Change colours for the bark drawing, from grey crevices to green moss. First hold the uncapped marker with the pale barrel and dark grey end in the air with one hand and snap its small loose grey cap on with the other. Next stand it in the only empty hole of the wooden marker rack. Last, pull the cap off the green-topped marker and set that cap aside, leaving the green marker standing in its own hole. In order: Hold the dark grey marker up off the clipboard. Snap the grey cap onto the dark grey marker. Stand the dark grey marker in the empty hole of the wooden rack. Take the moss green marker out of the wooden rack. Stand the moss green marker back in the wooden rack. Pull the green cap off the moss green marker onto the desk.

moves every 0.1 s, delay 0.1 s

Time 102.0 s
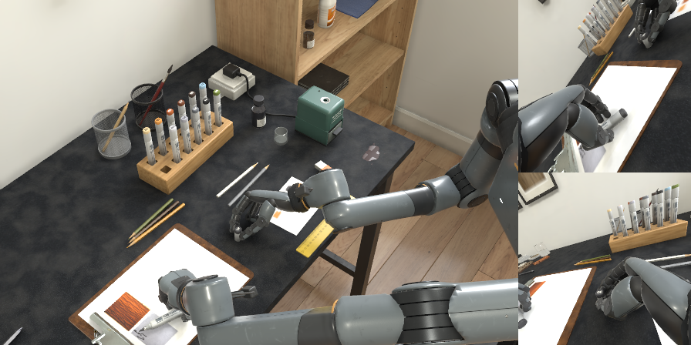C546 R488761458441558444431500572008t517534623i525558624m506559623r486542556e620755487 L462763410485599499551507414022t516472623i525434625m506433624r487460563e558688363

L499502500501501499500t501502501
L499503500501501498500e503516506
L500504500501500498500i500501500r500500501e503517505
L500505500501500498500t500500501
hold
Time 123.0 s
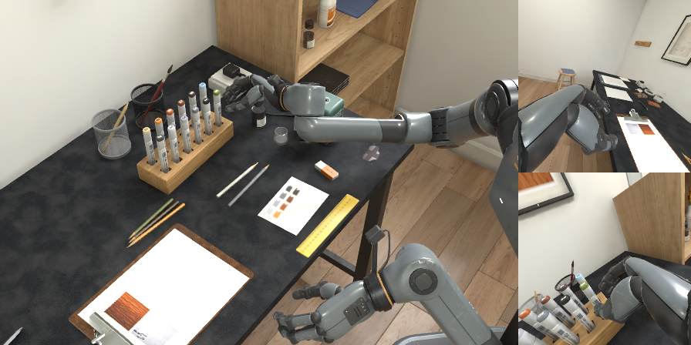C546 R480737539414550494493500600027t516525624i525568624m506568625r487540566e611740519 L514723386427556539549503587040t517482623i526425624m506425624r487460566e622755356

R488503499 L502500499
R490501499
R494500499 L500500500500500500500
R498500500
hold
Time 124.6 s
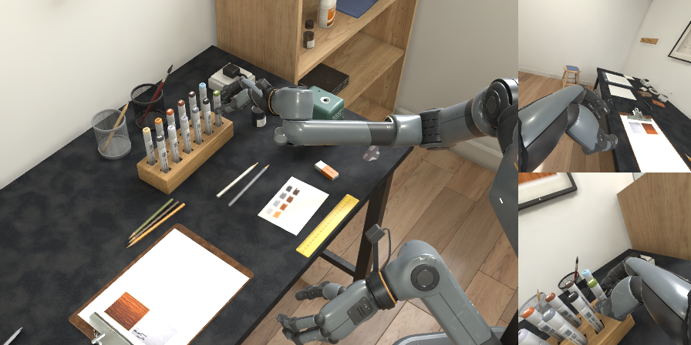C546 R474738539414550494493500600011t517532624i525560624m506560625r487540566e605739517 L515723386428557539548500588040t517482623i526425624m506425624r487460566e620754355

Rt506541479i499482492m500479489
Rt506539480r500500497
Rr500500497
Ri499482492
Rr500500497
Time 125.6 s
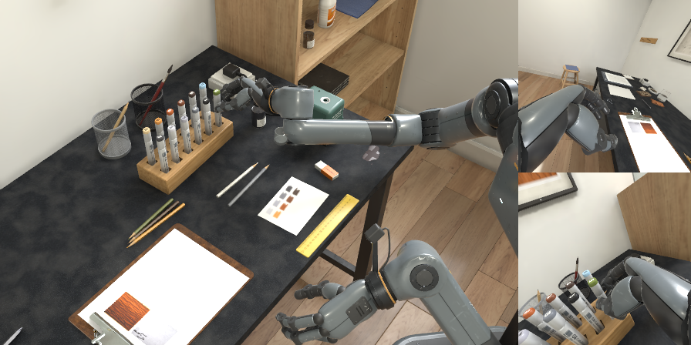C546 R475736539414550494493500600009t516534623i525559624m506559625r487541558e604739518 L514723387428557540549500587038t517480623i526425624m506426624r487460566e619754353

R500475499r500501499e494493506 L492495504500505500500t500491499i500504500m500504500r500500499e488496490
R502473498e495494505 L489493506501507500500t500503501i500500501m500499501r500500501e488496493
R506473495e497495504 L487492507501509500500
R515474488e504498504 L488491508501510500500i500499500
R524476479 L490491508501511501500
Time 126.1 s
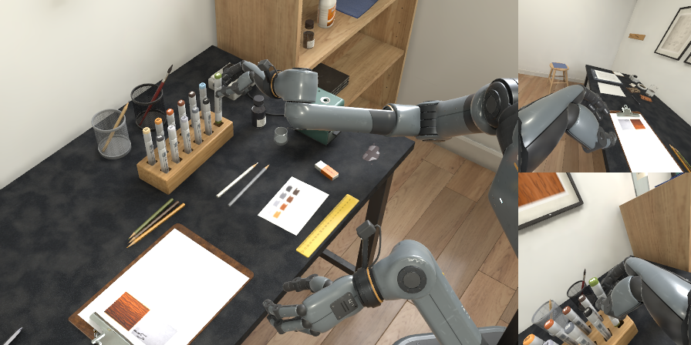C546 R478722536414550494493500600009t517534623i525559624m506559624r487542557e604736521 L508719391435557551561499579035t517479624i526427625m506427625r487460567e612752350

R524479468500497499500 L492489508501511501500
R517483459501494499500e505502499 L493490508502511500500
R508490453501491499500e500501499 L494491507502512500500
R503495450501490498500e496501497 L496492506501512500500
R500497449501489498500e492501495 L496492507501511501500
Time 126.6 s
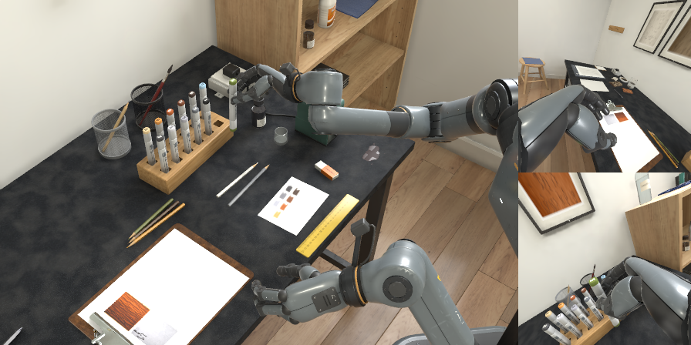C546 R486715517415551486483499599009t517534623i525559624m506559624r487542557e606737521 L505715395446555564575497566036t517480624i526427625m506427625r487460567e608750348

R500498449501489499500e491502495 L495492507501511501500
R500501450501489499500e490502494 L493493508502512500500
R499501450501489499500e489502493 L492493508502512500500
R499502450502489498500e488502492 L491494508501511501500
R500503450502489498500e487502491 L490494508501511501500
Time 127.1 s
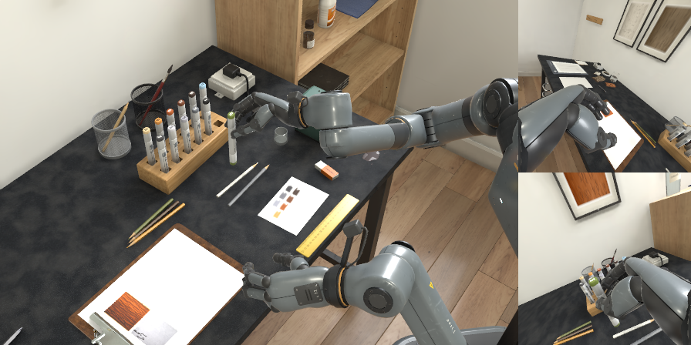C546 R486715485422554470462497592009t517534623i525559624m506559624r487542557e599738516 L501710400462552576589497546036t517480624i526427625m506427625r487460567e601746345

R500504450501489499500e487502491 L490495508501512500500
R500506450501489499500e487502490 L490495509502512500500
R500507451501489498500e487502488 L490496509502511500500
R500508451501489498500e487502487 L490497509501511501500
R500510451501489499500e487502486 L490497509501511501500
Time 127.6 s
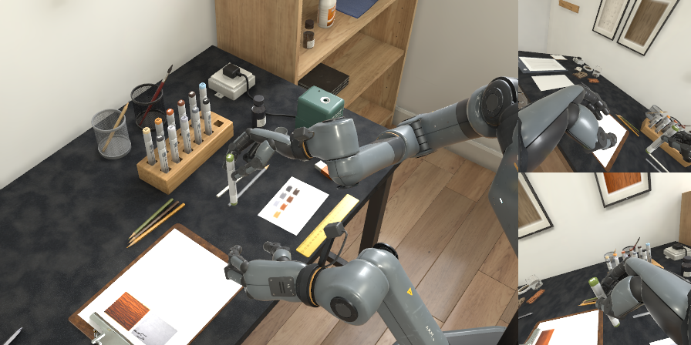C546 R486718458431558457444495583009t517534623i525559624m506559624r487542557e592739510 L496708406480550584597497525036t517480624i526427625m506427625r487460567e594741343

R499511451501489499500e487502486 L490497509501511500500
R499512451501489499500e487502484 L490498509501511500500
R500512453501489499500e487502484 L489498508501510501500
R500511458501490499500m500479488r500501499e489501485 L488500508501508501500
R500509465500492499500e491500486 L487502508501506500500
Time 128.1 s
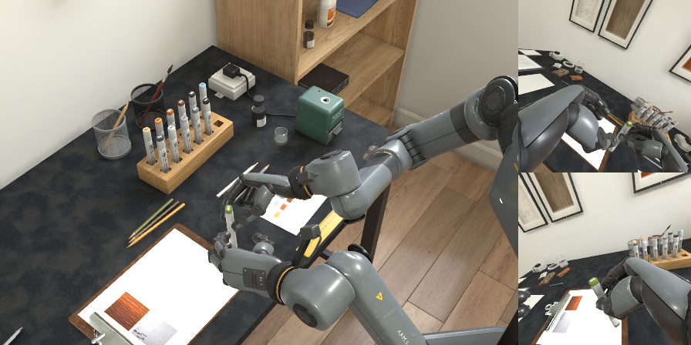C546 R486725431441560446429494570009t517534623i525559624m506559624r486542557e585740501 L491707411496549587600497506036t517480624i526427625m506427625r487460567e587736342

R500507475500495499500e493500490 L488503507501504500500
R500504485500496499500 L490503506500502500500
R501502493 L491503505500501500500
L493503503
L496501501
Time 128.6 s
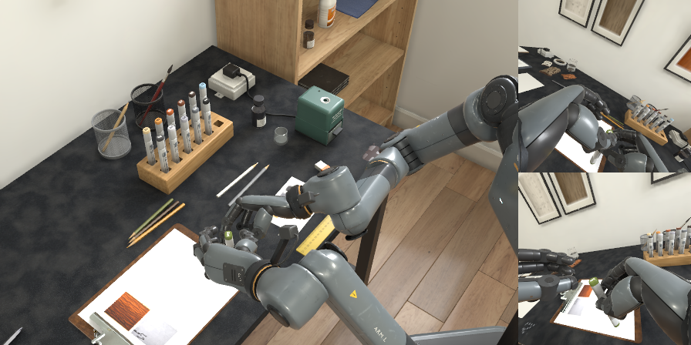C546 R487727424446561442425495566009t517534623i525559624m506558624r486543556e582740498 L485709414501548588600497501036t517480624i526427625m506427625r487460567e583733344

L499500500
hold
hold
L500503502t500497500i500502500m500503500
L500508505499500499500t500494499m500502500r500500499
L500515508t501484497i499507499m500507498r500500497
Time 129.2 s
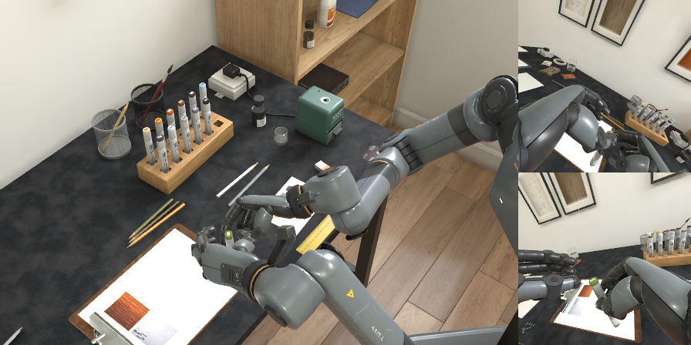C546 R487727424446561442425495566009t517534623i525559624m506558624r486543556e582740498 L485711415501548588600496501032t517477624i526428625m506429625r487460567e583733345

Rt505538481 L500519511498500499500t500497500i500501500m500502500r500500499
L501519511t500503500r500500501
L501514509499500499500t499508501m500498501
L501510507
L501507506
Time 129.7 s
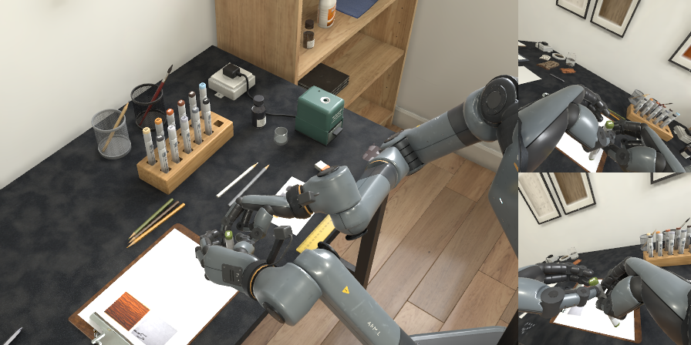C546 R487727424446561442425495566009t517534623i525559624m506558624r486543556e582740498 L485719419502550587600495501029t517476623i526430625m506431624r487460567e584735347

hold
hold
hold
L501500500501500500500
L501500501502500499500
L501500501
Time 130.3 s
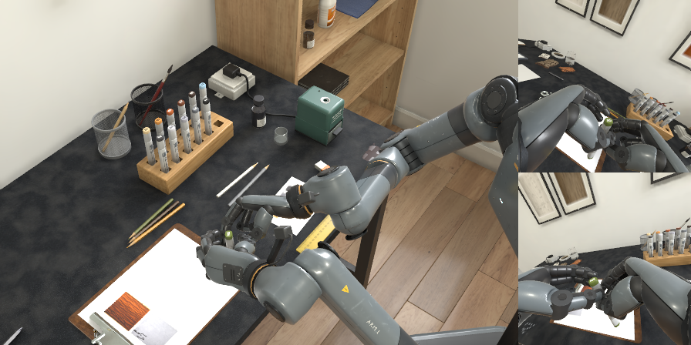C546 R487727424446561442425495566009t517534623i525559624m506558624r486543556e583740498 L486720421502549587600494501030t517477623i526429625m506430625r487459567e585736348

L501500500501500499500
L501500500t500497500i500502500m500503500
Lt500495500i500504500m500505500
Li500504500m500505500
Lt500496500i500505500m500505500
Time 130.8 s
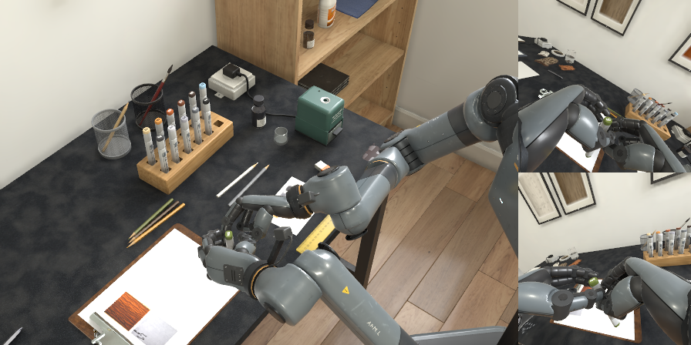C546 R487727424446561442425495566009t517534623i525559624m506558624r486543556e583740498 L486720421502548588600493501024t517473623i525432625m506434625r487459567e585736348

Lt500497500i500505500m500505500
Lt500497500i500505500m500505500
Lt500497500i500505500m500503500
Lt500497500i500505500m500500499
Lt500496500i500505500
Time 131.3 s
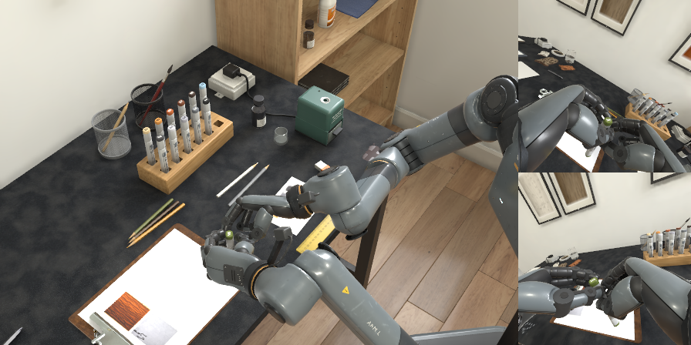C546 R487727424446561442425495566009t516534623i525559624m506558624r486543556e583740498 L486720421502548588600493501013t517469623i525439625m506439625r487459567e585736348

Lt500496500i500501500m500499500
Lt501494498i500504498m500504499r500500499
Lt502479492i499512495m500511496r500500497
Lt504467484i498520492m500518492
Lt505464482i498521491m500518491r500500497
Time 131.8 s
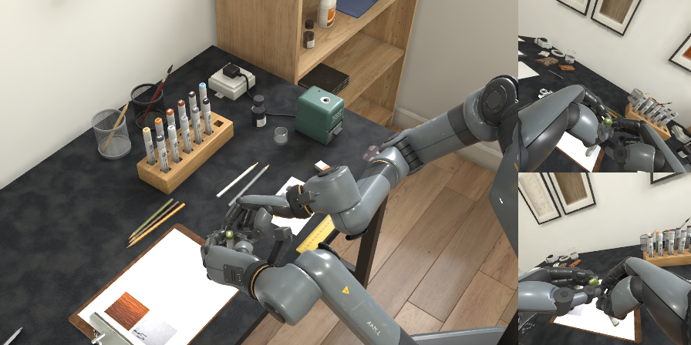C546 R487727424446561442425495566009t516534623i525559624m506558624r486543556e583740498 L486720421502548588600493501009t517465623i525440624m506440624r487459565e585736348

Lt506464482i498521491m500518491r500500497
Lr500500497
Li498521491m500518491r500500497
Lt506465481r500500497
Rt505538481i499483493m500479487
